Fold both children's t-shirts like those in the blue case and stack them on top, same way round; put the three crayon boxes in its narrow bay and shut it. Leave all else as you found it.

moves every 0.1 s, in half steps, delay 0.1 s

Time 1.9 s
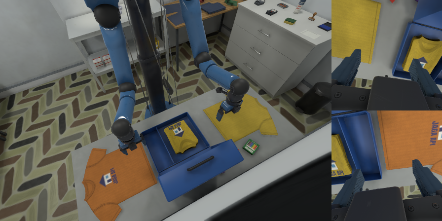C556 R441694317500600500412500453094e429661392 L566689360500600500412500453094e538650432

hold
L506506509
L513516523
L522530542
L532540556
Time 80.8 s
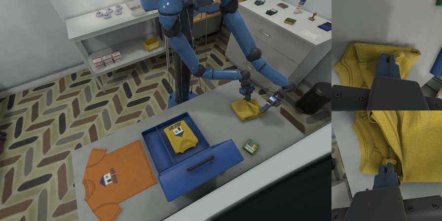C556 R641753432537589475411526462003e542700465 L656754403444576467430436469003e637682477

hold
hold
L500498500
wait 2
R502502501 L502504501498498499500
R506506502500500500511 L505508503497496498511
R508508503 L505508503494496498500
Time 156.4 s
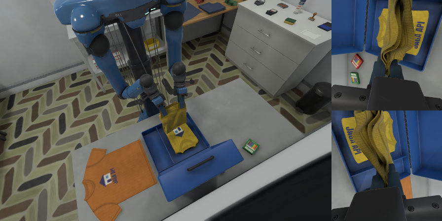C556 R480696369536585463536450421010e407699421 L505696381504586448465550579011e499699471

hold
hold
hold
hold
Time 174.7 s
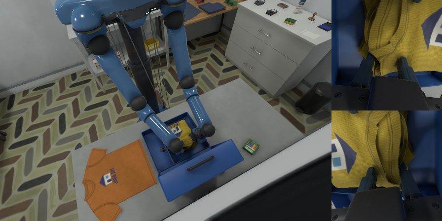C556 R497748338504595532541528413044e443676377 L523748350472594518460471587046e516678415

R512492467483500493500 L514494468483500493500
R515492467481500492503 L515492467481500492500
R514490468481500492500 L514490468481500492500
R513486470480500491500 L511484469480500491500
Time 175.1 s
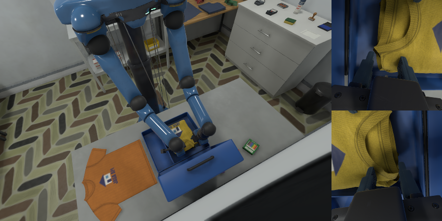C556 R501746331510597520542515410044e442676378 L526746343478597506458484590046e516679415

R512476475480500491500 L511476473478500490500
R510464482480500491500 L510466482480500491500
R504450491480500491500 L506450492480500491500
R500438500478500490500 L500436500480500491500
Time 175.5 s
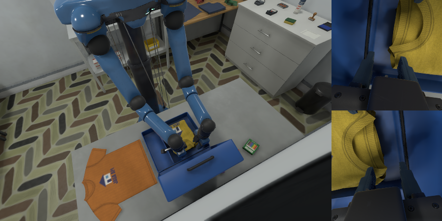C556 R503741325516599505542498409047e440680381 L529741337485598491458501591046e514682419

R495426511478500490500 L494426508478500490500
R491422520476500489500 L490422518476500489500
R488430525480500491500 L488432525480500491500
R486446527484500492500 L486446527483500493500
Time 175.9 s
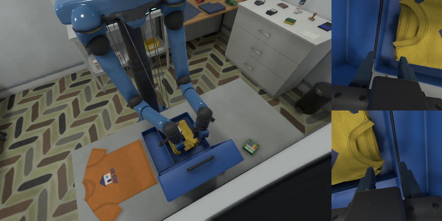C556 R502725327524596488541479411047e434687390 L528725339493596474459520589046e511688429

R492472516491500496500 L490470518491500496500
R497492505
R501500498
hold
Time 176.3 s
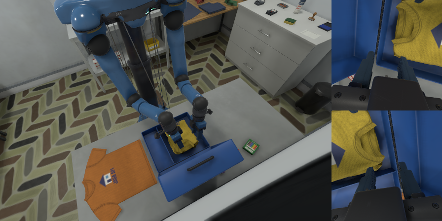C556 R500718331528594481540470413047e431690395 L526718343496594467460529587046e509691434

hold
L499498502
hold
R499498502 L497496501
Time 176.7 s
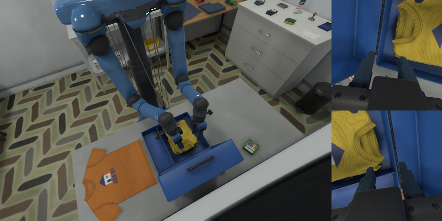C556 R500718330528594481541471413047e431690395 L526718342496594467459529587046e509691434

hold
L500500500
hold
hold
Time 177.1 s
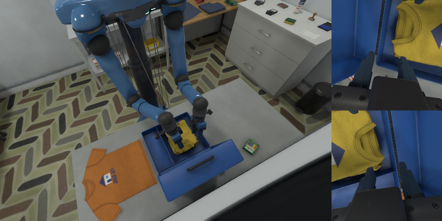C556 R500718331528594481541471413047e431690395 L526718343496594467459529587046e509691434

B499499500
B498496499
R499498502 B495491498
B492486497
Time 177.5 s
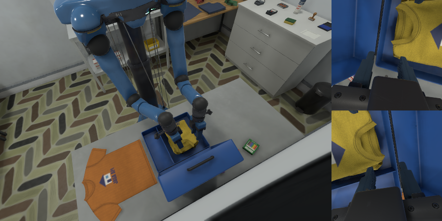C556 R499718331527594481540471413047e430690395 L525718343496594467460529587046e508691434

B489482497
B486478496
R497498501 B483474495
B481471495
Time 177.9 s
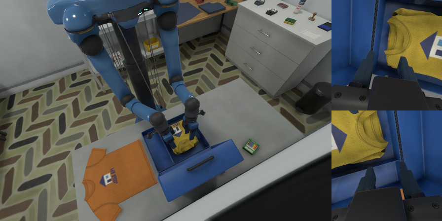C556 R487718331527594481539471413047e420690396 L513718342495594467461529587046e499691434

B480468494
B478464493
B476461493
B474459493
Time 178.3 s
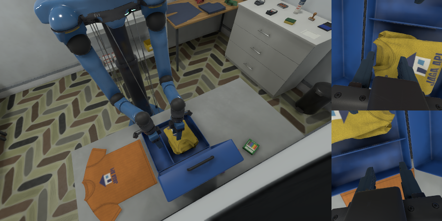C556 R468718332527594480538471412047e402690398 L493718343495594467462529588046e481691435

B472457492
B471455491
B471454491
B471453491
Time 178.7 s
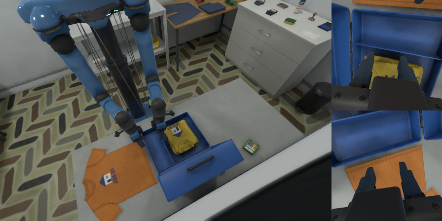C556 R441718334527594480535471411047e378690401 L467718345494594467465529589046e458691437

B470452491
B470452491
B470453491
B471454491
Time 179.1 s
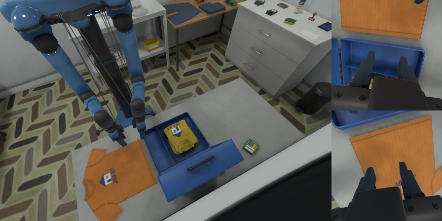C556 R409718337526594479533471410047e345690407 L435718347493594467467529590046e426691439

B472456492
B473457492
B474459492
B476461493
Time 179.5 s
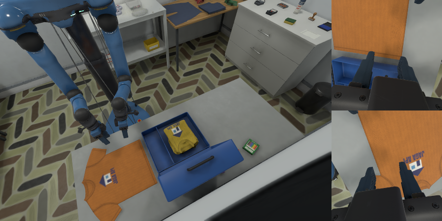C556 R383718340525594478530471409047e321690412 L409718350492594468470529591046e403691442

B477464493
B479467494
B482471494
B485475495
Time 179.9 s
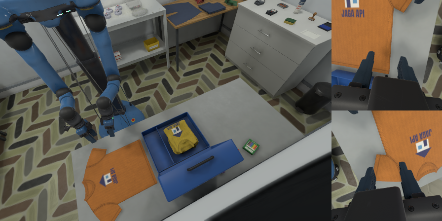C556 R365718343525594478529471409047e306690415 L391718352492594468471529591046e389691444

B487479496
B489483497
B492487498
B495492498
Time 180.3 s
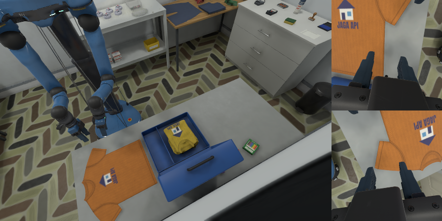C556 R352718345525594477528471408047e293690419 L379718354491594468472529592046e376691447

B497496499
hold
hold
hold
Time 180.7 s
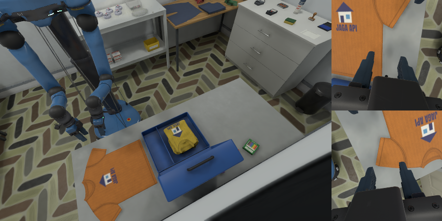C556 R351718346525594477527471408047e291690419 L378718354491594468473529592046e374691447

hold
hold
hold
R500506500e500506500 L500506500e500506500
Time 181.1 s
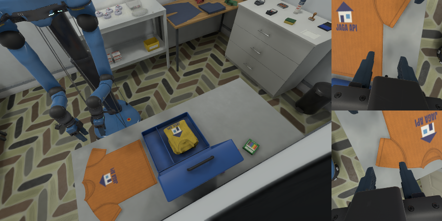C556 R351718346525594477527471408047e292690419 L378718354491594468473529592046e375691447

R500520500e500522500 L500520500e500522500
R500536500e500536500 L502536501e500536500
R500546500e499542502 L500546500e501542503
R500550500e499542502 L500550500e501542503
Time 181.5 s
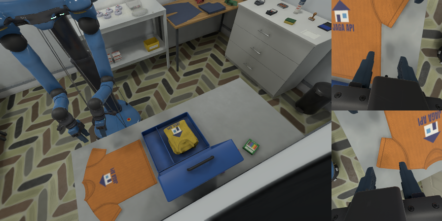C556 R351724346525594477528471408047e291694419 L378724354491594468473529592046e374695447

R500546500e499542502 L500546500e499542502
R499534502e501540498 L499534502e501540498
R499516502e502530497 L499516502e501530496
hold
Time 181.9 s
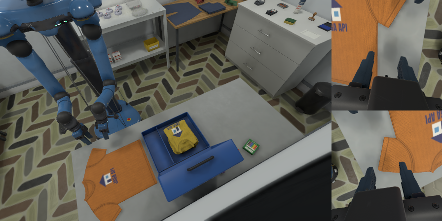C556 R351733346525594477528471408047e291703419 L378733354491594468473529592046e374705447

hold
hold
hold
R498508499502498504497 L520502499503498499497
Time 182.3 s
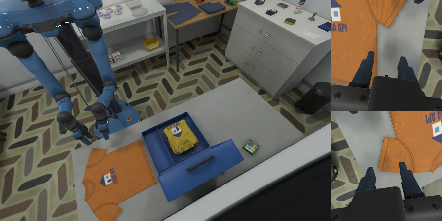C556 R351733346525594477527471408047e292705419 L378733354491594468473529592046e374706447

R494516498505496506496 L544502496508494498495
R492524497509496508500 L568506496511490498500
R488534497511494512500 L586510498514488497500
R488536497512494515497 L592514500517486497496
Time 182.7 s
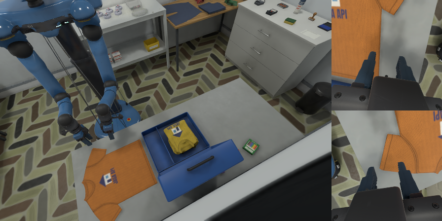C556 R350737345520596483532477408043e292704417 L389734353494596474468523592041e377704444

R488534497510494514495 L591520501519486496493
R486534495510492514500 L589526505521486495500
R486534495511492512500 L586532508521486495500
R488532497511494512500 L575548510518492495500
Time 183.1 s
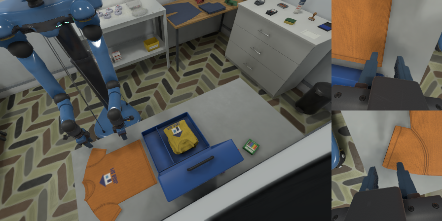C556 R347745344510599492539488409038e295702413 L409739354498599488459510590034e385699436

R487532498510494514496 L564558509517498497500
R489526498509494511500 L545554509511500498500
R492518497507496507500 L529540507507500497500
R496508499 L511522505
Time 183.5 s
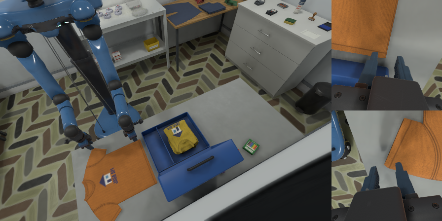C556 R344752343501600499543499410034e297698409 L422751356500600499457501590034e391694431

hold
L499498502500500500500
hold
hold
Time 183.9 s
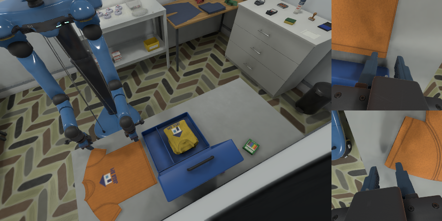C556 R344752343501600500544500410034e298698408 L423752357500600500457500590034e392694431

hold
R501500498 L501500498
R503500499 L501502498
hold
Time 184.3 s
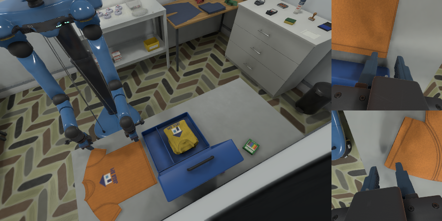C556 R344752343501600500543500410034e298698408 L423752356500600500457500590034e392693430

R500500500
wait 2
R498508499 L500508500
R497520498 L500518500
R495532497501500503500 L500530500500498500500
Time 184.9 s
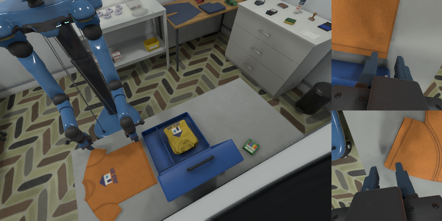C556 R344753343501600500543500410034e298698408 L423753356500600500457500590034e392693430

R493536496 L500538500
R495532497 L501532498
R497524498 L500522500
R498512499 L500510500
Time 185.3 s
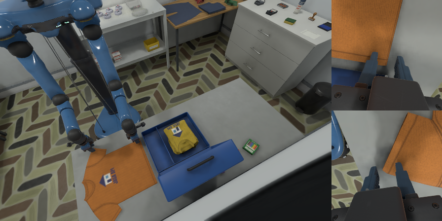C556 R343761342499600500544501410034e298697407 L423761356500600500456500590034e393692429

hold
hold
L499500502
hold
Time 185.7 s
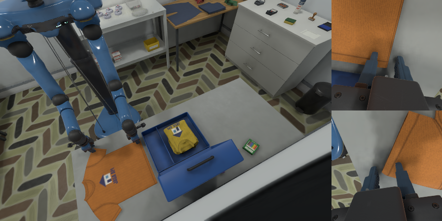C556 R343762342499600500543500410034e298697407 L423762356500600500456500590034e393692429

hold
R499498502
hold
R497500501
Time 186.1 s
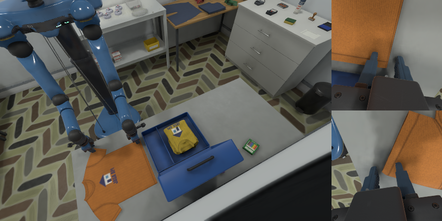C556 R343762342499600500543500410034e298697407 L423762356500600500456500590034e393692429

hold
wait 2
L500500500
R500502500 L500502500
R500504500 L500504500
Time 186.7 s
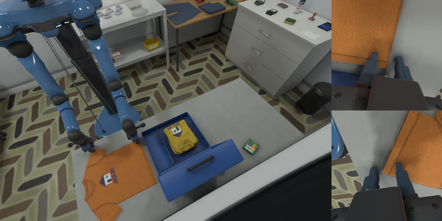C556 R343762342499600500543500410034e298697407 L423762356500600500456500590034e393692429

R500504500 L500506500
R500504500 L500506500
L500506500
R500506500
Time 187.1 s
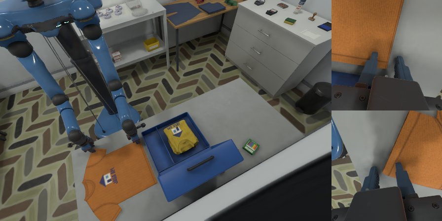C556 R343763342500600500543500410034e298697407 L423763356500600500456500590034e393692429

hold
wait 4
R500504500500500500494 L500508500502500501493
R502504497 L502506497
R503506495502500501487 L503506495502500501487
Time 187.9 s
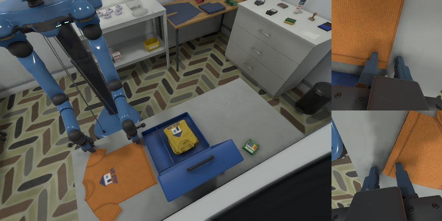C556 R343763342500600499543499410033e298697408 L423763356500600500456500590034e393692429

R503506495 L503506495
R503504495502500501493 L502506497500500500492
R502506494 L503506495
R502506494500500500493 L503506495502500501493
